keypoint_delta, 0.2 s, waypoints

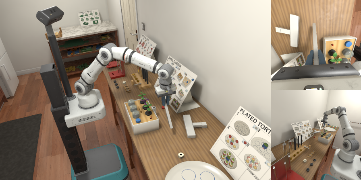R 114 729 1037, -2 100 9, -97 1 -24, 15. Base. Camera 920, -5 51 86, 100 10 0

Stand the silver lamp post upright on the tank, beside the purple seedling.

R485487505466482565495481572 B500500500
